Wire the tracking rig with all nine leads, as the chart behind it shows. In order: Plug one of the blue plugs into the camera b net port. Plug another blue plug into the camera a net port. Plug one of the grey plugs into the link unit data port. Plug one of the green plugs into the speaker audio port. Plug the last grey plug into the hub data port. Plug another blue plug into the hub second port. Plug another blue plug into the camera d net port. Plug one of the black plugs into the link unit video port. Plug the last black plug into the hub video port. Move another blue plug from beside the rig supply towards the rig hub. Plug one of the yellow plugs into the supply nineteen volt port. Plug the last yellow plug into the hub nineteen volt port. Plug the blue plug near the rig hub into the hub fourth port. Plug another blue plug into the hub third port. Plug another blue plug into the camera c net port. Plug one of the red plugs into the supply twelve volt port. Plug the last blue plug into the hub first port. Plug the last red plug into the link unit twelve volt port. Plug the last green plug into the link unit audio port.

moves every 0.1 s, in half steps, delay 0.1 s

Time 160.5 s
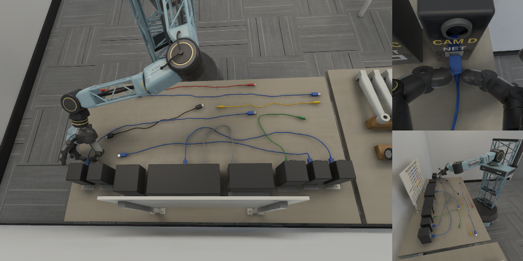C567 R361731312489573433401497513010t500481658i530594676m500514660r470594677e480653377

R499500499501498499500e494506500
hold
R500500497
hold
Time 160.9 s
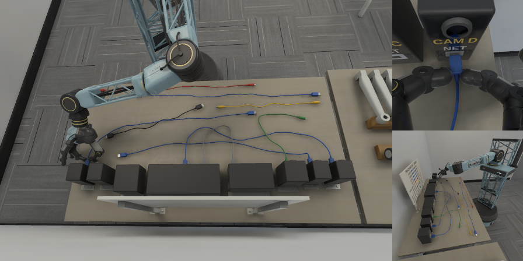C567 R361731312490573433401497512010t500481658i530594676m500514661r470594677e479654377

Rt500512493m500481488
Rt500504498m500493497
Rt500499500m500500501
Rm500501500
Rt500499500
Rt500499500m500502500
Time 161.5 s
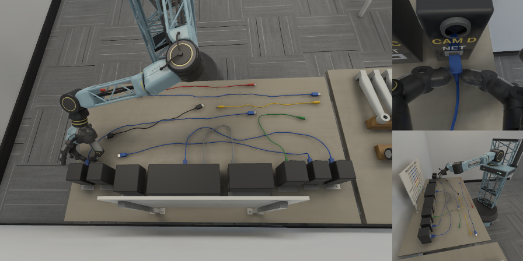C567 R361731312490573433401497512011t500480658i530594676m500514661r470594677e479654377

Rt500497500i500504498m500505500r500504498
R503500497t500494500i500513494m500508500r500513493
R500500500i500516491r500517491
Rt500498500i500520488m500503500r500516490
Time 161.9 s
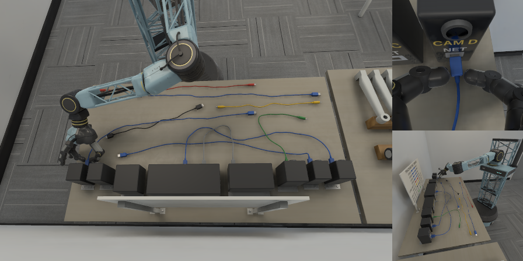C567 R361731311490573433401498512021t500476658i530602673m500520661r470602673e479654377

Rt500502500i500518488r500516489
R502498504502504507500i500513490m500499500r500513490
R500496508503508511500i500507494r500510492
R503500505502506510500
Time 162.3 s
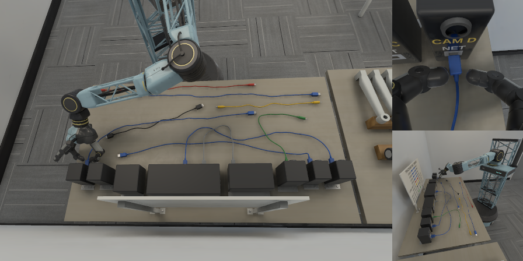C567 R361731312486574434401494514022t500476658i530621660m500522661r470620660e480654378

R499506501502504504500i500503498
Rr500502499
hold
hold
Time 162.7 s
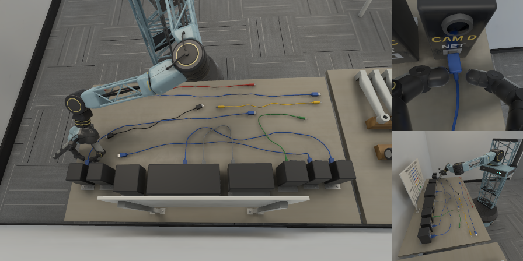C567 R361732312483574435402492517021t500477658i530625657m500521660r470625657e484655378

Rt500503500m500496500
Rt500505500m500494500
hold
Rt500504499m500494499
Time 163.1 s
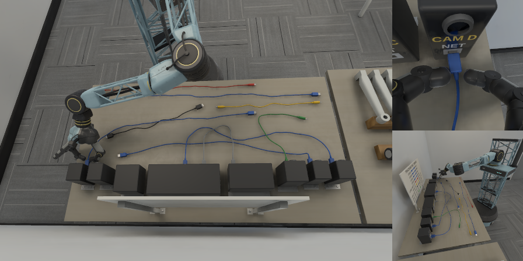C567 R361732312483574435402491517013t500480659i530625657m500516661r470623659e484655378

R500500500t500499499m500494499
Rm500495500
Rt500503498i500499501m500495497r500501499
Rt500510495i500496503m500488492r500498501
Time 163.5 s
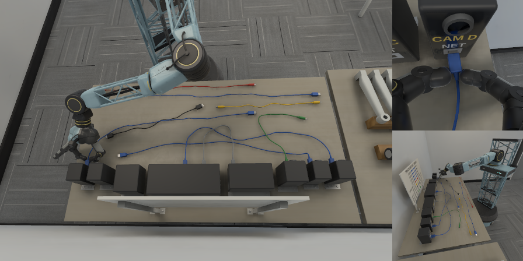C567 R361732312482574435402491517010t500479658i530625657m500513661r470623659e484655378

Rt500515492i500492506m500481487r500495505
Rt500516491i500492506m500478485r500492506
Rt500517490i500492506m500476484r500493505
R500500497i500492506r500492506
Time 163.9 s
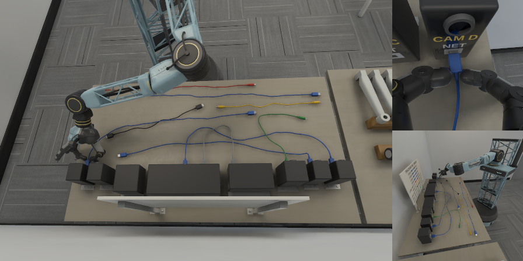C567 R361732312483574435402491516010t500480658i530617663m500513660r470615665e484655378

R500500494t500517491i500492505r500492505
R500500492i500492505r500492505
R499500489i500492505r500496502
R498502485t500516491i500492505r500495503
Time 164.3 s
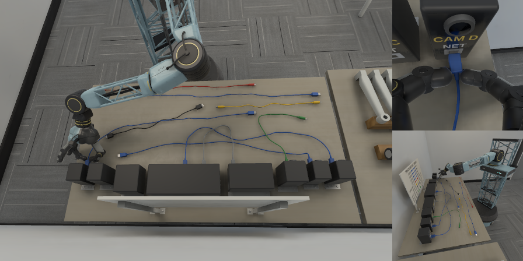C567 R361732312483574435402491516010t500481658i530607670m500514661r470606671e484655378

R498502482i500492505r500495503
R499502480i500493504r500495503
R501502484
R500500494
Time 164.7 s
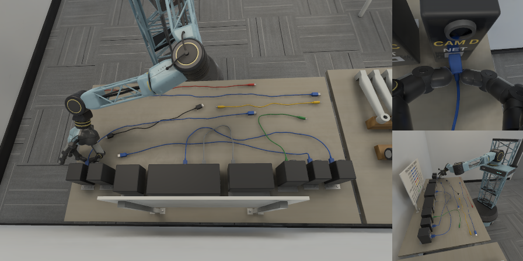C567 R361732311483574435402491516010t500481658i530598675m500514660r470601674e484655378

R500500500
hold
R497500500e499508501
hold
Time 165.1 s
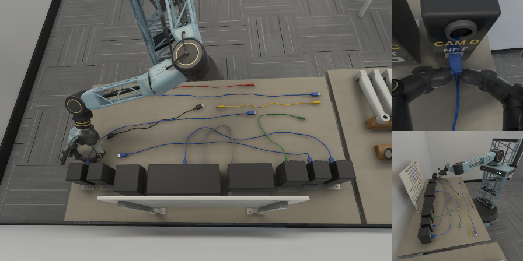C567 R361732311483574435402492516010t500481658i530597676m500514661r470600675e484654378

hold
Rt500509496m500487493
Rt500499500m500499500
Rm500501500
hold
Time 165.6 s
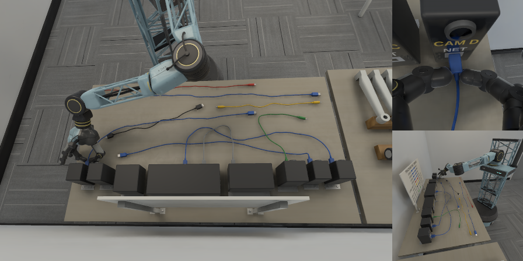C567 R361732311483574435402492516010t500480659i530597676m500513661r470600675e484655379

Rt500499500m500502500
Rt500498500m500502500
Rt500495500i500502499m500506500r500502499
Rt500494500i500514492m500506500r500513492
Rt500496500i500517490r500518488
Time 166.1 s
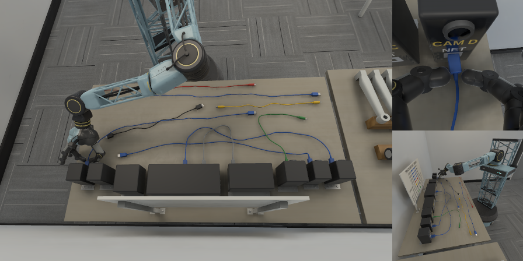C567 R361732311483574435402491517018t500477658i530598675m500517661r470601674e484655378

R503500500t500500499i500516490r500517488
R503494508t500501499i500513490m500502499r500511491
R503484524i500511491r500508493
R508468545500492500500t500501500i500508493
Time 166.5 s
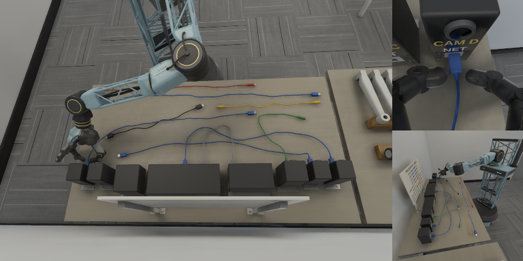C567 R361732312482574435402491517023t500475658i530616664m500521660r470619662e484655379

R519452563500480500500i500505496m500501500r500504497e507486498
R542450564500470500500i500503498e510494501
R574464555501462499500e522502506
R592476544501456499500e527506508
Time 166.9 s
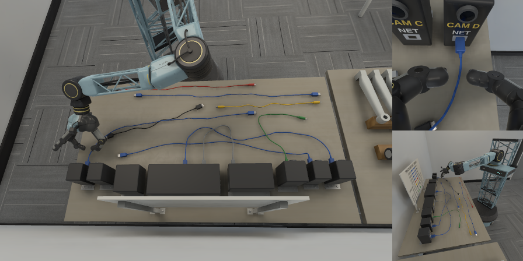C567 R366723324490574433401490504023t500476658i530625657m500522660r470625657e487653379

R594480541500454497500i500501499e520482502
R592482541500452497500e506436490
R592484539500450497500e498408485
R590490537501450496500e489400485
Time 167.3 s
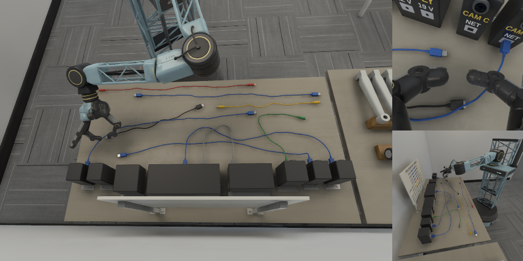C567 R386718333511574433405490472023t500476658i530623658m500522660r470625657e493648379

R587498537503450497500e481402488
R586504536503448497500
R587508537503448497500
R587512537503448497500
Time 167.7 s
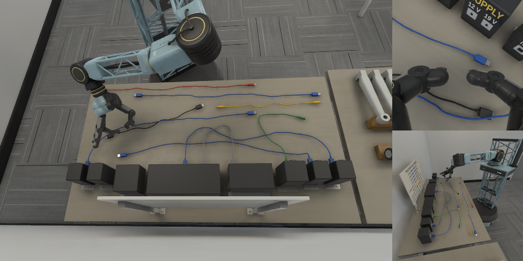C567 R408718343537574444424490436023t500476658i530623658m500522660r470625657e494632378

R586512536503448497500
R586512536501448499500
R589510536501450499500
R587510537501450499500
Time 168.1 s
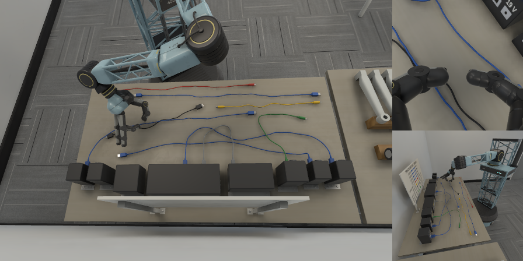C567 R425720350553574459449490415023t500476658i530623658m500522660r470625657e499636380

R587512540503450497500
R590514540503450497500
R593514540501450499500
R596516540501452499500
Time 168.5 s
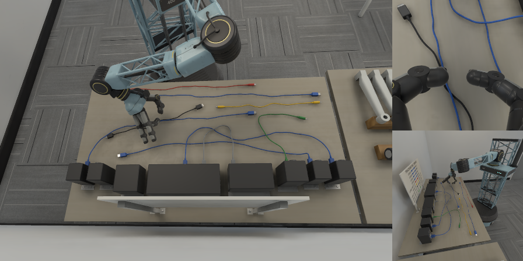C567 R447723361565574484487490401023t500476658i530623658m500522660r470625657e514640387

R597520541501454499500
R594522541501458499500
R589520539501464499500
R571516531501472499500
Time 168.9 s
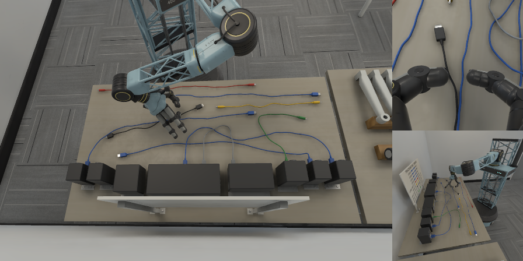C567 R468727370567574506519490402023t500476658i530623658m500522660r470625657e530641397

R548512521500482500500
R525506511500492500500e483388480
R509502505e417284443
R503498500e385274440
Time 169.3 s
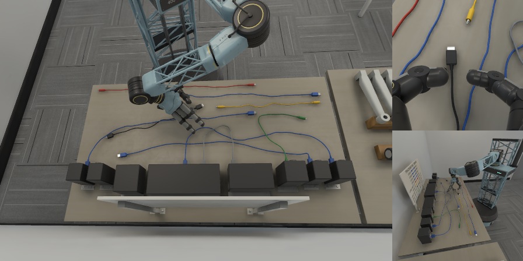C567 R477730375566574513530491405023t500476658i530623658m500522660r470624657e533635398

hold
hold
hold
hold
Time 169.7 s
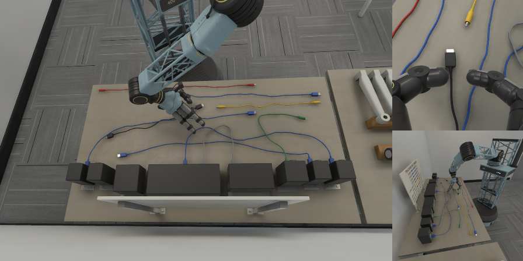C567 R477729375567573513530490405023t500476658i530623658m500522660r470624657e518607391

R503506503
R507514507
R515528510501498501500
R519538512
